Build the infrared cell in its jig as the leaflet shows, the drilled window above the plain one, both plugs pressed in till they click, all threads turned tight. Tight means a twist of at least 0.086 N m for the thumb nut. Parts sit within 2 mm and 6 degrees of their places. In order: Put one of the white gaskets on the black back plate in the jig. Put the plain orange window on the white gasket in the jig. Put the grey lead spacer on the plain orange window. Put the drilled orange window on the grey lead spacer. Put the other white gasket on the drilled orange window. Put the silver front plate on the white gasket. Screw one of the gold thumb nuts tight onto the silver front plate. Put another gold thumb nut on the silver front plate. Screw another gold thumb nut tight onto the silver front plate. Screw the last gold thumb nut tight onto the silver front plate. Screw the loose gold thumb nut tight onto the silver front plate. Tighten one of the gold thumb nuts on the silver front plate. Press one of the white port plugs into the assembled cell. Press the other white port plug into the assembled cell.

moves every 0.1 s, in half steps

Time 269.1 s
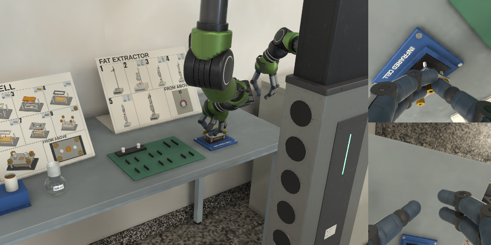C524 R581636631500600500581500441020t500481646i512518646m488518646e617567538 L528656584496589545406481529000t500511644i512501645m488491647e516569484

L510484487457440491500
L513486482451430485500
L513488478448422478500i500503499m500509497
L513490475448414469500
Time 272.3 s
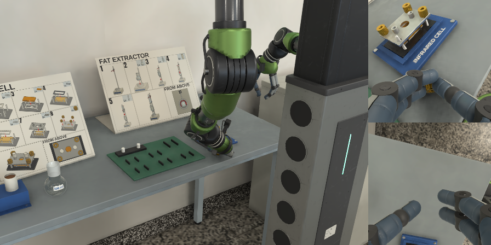C524 R581636631500600500581500441020t500481646i512518646m488518646e617567538 L534666566508562578589531466000t500512645i512501645m488489648e527565468

Lt500503500i500496500m500497500
Lt500504500i500495500m500496500
Lt500510500i500484501m500492499
Lt500507501i500484502m500494499
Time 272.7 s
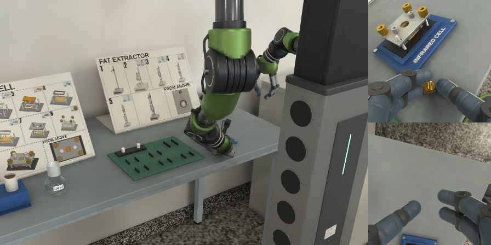C524 R581636631500600500581500441020t500481646i512518646m488518646e617567538 L534666566508562578589531466014t500519645i512492645m488484647e527565468

Lt500503500
hold
Lt500499500i500497500
hold
L501500498497500501500
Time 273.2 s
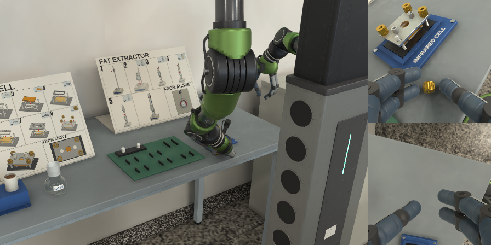C524 R581636631500600500581500441020t500481646i512518646m488518646e617567538 L534666566508562578589531466021t500520645i512482646m488481647e527565468

L500496500487500502500
L501492503474500501500
L502488508451500504500
L503486511431500506500
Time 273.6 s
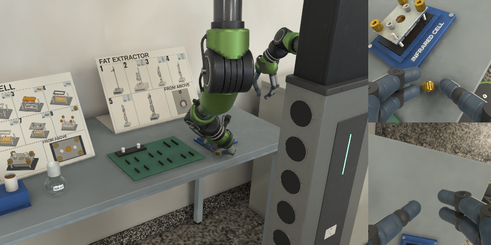C524 R581636631500600500581500441020t500481646i512518646m488518646e617567538 L534665566508575566589525461021t500520645i512482646m488481647e525566469

L501486514418500509500
L497488512411500510500
L497490512416500508500
L499492509426500507500
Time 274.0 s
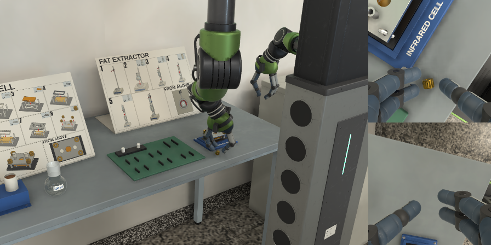C524 R581636631500600500581500441020t500481646i512518646m488518646e617567538 L534664568503597522588508453021t500520645i512482646m488481647e522569484

L500494504450500505500
hold
hold
L501500498
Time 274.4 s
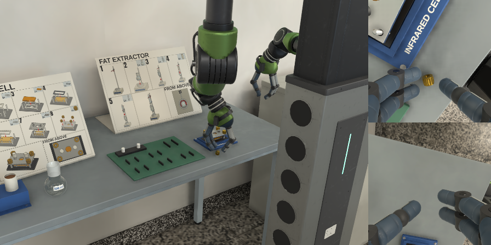C524 R581636631500600500581500441020t500481646i512518646m488518646e617567538 L534664568501600506588502452021t500520645i512482646m488481647e521569495

hold
hold
L501506505497520501500t500499500m500501499
L503510511496536502500
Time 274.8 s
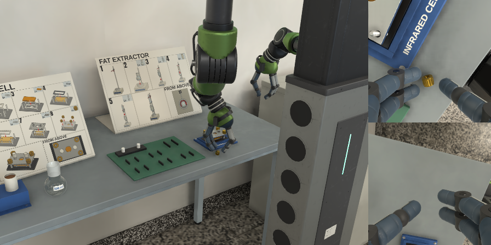C524 R581636631500600500581500441020t500481646i512518646m488518646e617567538 L534664568502600505585501447021t500519645i512482646m488482647e521569497

L503514511496534502500m500501500
L502514504
L500512500
L499508497
